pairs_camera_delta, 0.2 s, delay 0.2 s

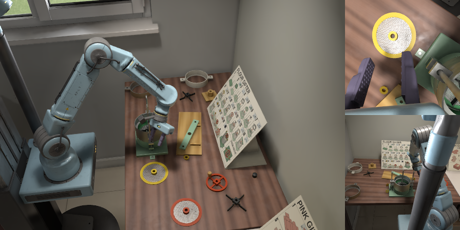R -86 100 1380, -32 91 26, -76 -41 50, 40. Camera 1153, -4 -75 -67

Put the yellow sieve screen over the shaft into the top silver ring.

position x=-5 y=+91 z=+29 rotation rx=-0.8 ry=+8.0 rz=+8.9
